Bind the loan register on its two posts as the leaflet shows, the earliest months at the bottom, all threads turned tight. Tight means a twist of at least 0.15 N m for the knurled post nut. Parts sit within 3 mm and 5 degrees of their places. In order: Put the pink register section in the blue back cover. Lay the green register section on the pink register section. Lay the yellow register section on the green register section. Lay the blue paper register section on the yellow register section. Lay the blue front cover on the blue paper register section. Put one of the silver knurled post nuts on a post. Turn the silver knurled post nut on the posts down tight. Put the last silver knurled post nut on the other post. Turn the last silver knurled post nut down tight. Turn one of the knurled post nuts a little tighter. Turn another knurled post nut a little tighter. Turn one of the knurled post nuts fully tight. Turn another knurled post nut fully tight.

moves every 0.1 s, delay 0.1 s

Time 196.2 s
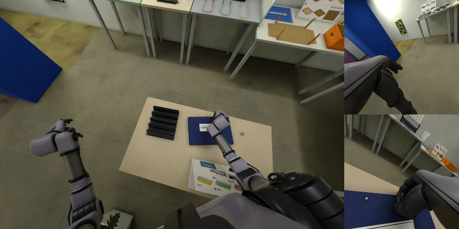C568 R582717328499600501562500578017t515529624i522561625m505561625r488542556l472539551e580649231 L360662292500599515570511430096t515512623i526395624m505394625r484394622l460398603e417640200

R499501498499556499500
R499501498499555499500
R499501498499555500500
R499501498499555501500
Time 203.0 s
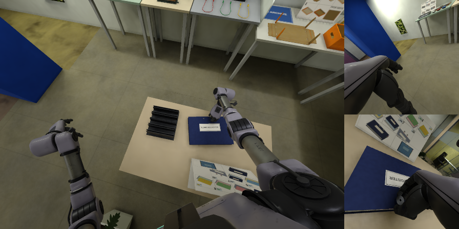C568 R582717328501600500438500422019t515528624i522562625m505563625r489540566l473538559e583633278 L360662292500599515570511430096t515512623i526395624m505394625r484394622l460398603e417640200

R499501500501554502500t501515496i499491497m500490496r500500497l500500497
R500501501501555502500r500500497
R500501501501555501500l500500498
R500501501500557501500i499493498r500500497l500500498
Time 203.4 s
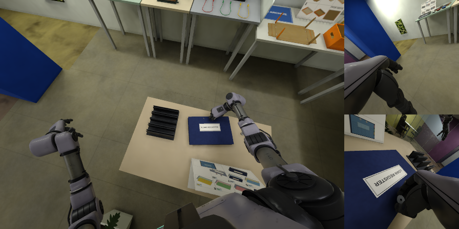C568 R582717328501600500403501476017t515530624i522562625m505562625r489540562l473538556e598635265 L360662292500599515570510429096t515512623i526395624m505394625r484394622l460398603e417640200

R501501501501556501500r500500497l500500498
R501501500501553501500i499492497l500500498
R501501500501550501500r500501497l500501498
R501501500501548500500
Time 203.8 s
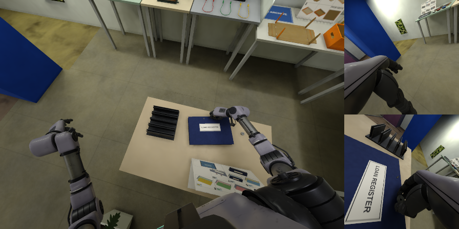C568 R582717328500600499420501560017t515530624i522562625m505562625r488541558l473538554e610636241 L360662292500599515570511430096t515512623i526395624m505394625r484394622l460398603e417640200

R501501500502546500500
R501501499501546500500r500501499l500501498
R501501499501547500500
R501501499501550499500
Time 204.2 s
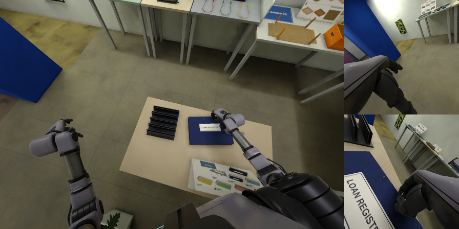C568 R582717328499600499473500596017t515530624i522562625m505562625r488542556l473539552e601642229 L360662292500599515570511430096t515512623i526395624m505394625r484394622l460398603e417640200

R501501499500553499500
R501501499500554499500
R501501499500555499500
R501501498500556499500
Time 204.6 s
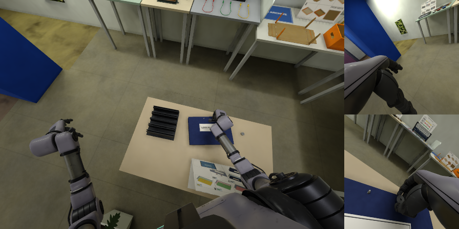C568 R582717328499600500546501589017t515530624i522562625m505562625r488542556l472539551e584649229 L360662292500599515570511430096t515512623i526395624m505394625r484394622l460398603e417640200

R501501498500556499500
R500501498500555499500
R500501498499555499500
R500501498499556500500
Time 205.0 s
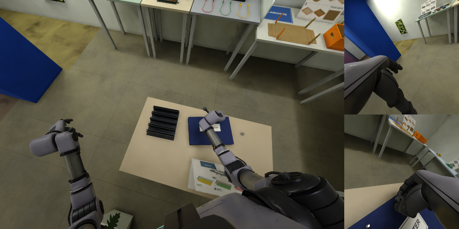C568 R582717328499600501592501540017t515530624i522562625m505562625r488542556l472539551e573650238 L360662292500599515570511430096t515512623i526395624m505394625r484394622l460398603e417640200

R500501498499556500500
R500501498499555500500
R499501498498554500500
R499501498498549500500
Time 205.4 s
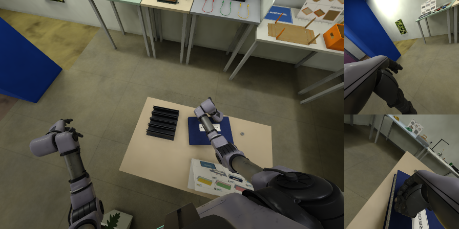C568 R582717328499600502589501454017t515530624i522562625m505562625r488542556l472539551e564644263 L360662292500599515570511430096t515512623i526395624m505394625r484394622l460398603e417640200

R499501498499542500500
R500500499499533500500
R501500500499525501500t502513496i499493498m500492497r500501499l500501500
R501500500500514501500t502510497i500495499m500494498
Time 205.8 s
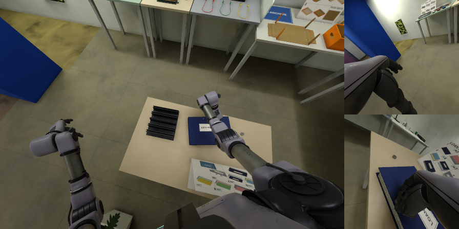C568 R582717328500600501551500414017t515529624i522561625m505561625r488542556l472539551e564638276 L360662292500599515570511430096t515512623i526395624m505394625r484394622l460398603e417640200

R501500500500506500500
hold
Rt502513496m500493497
Rt501511497m500494498
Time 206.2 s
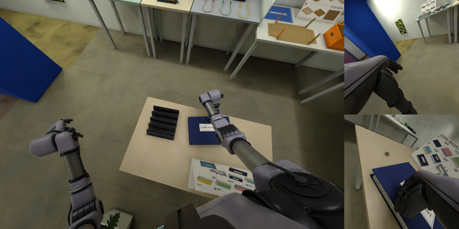C568 R582717328500600500543500410018t515529624i522561625m505561625r488543555l472540551e565637277 L360662292500599515570511430096t515512623i526395624m505394625r484394622l460398603e417640200

R500500500500499500500t500504499i500498499m500498499
R500500500500497500500t500499500i500501500m500501500
R500496500500493500500
R500493500500489500500t500499500i500501500m500501500
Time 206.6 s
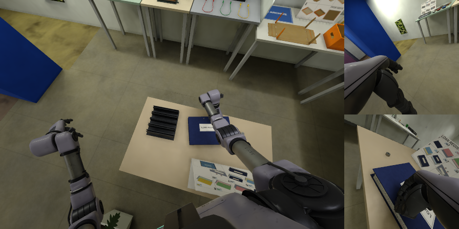C568 R582717328500600500546500411020t515527624i522562625m505562625r488543555l472540551e564637277 L360662292500599515570511430096t515512623i526395624m505394625r484394622l460398603e417640200

R500490500500484500500t500499500i500501500m500501500
R500491500500480500500t500497500i500503500m500503500
R500494499500467500500t500494500i501507500m500508500r500499503l500499502
R499498499501453500500t500493500i501509500m500510500r500497506l500499504
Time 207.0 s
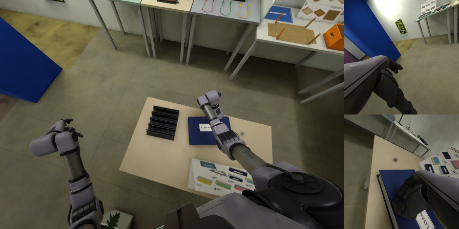C568 R583713328499600500574501432026t515524624i522565625m505566625r488543556l472540551e565643267 L360662292500599515570511430096t515512623i526395624m505394625r484394622l460398603e417640200

R499501499501446500500t500496500i501508500r500498507l500499504
R500501499501444499500r500498507l500499505
R501500500501443499500m500501500l500499504
R500500500501442499500r500500503l500499504
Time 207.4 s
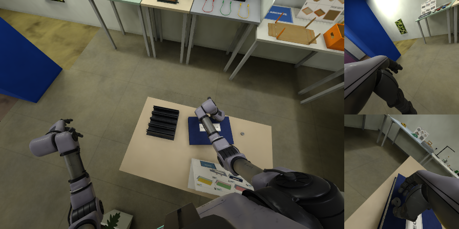C568 R583713328500600500600500504038t515520624i523573625m505574625r489540564l473538557e569649247 L360662292500599515570511430096t515512623i526395624m505394625r484394622l460398603e417640200

R500501500501442500500r500500502l500499502
R500501500501443500500
R501500500501442500500
R500500500501444501500
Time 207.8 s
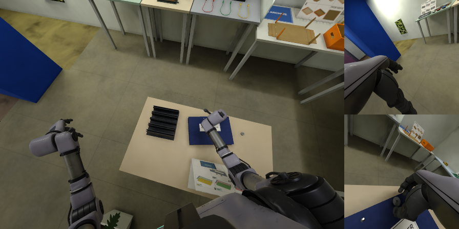C568 R582713328501600499565500576038t515520624i523573625m505573625r489540566l473538559e582649230 L360662292500599515570510429096t515512623i526395624m505394625r484394622l460398603e417640200

R500500500501444501500
R500499500501443501500
R501499500501446501500
R501499501501449501500
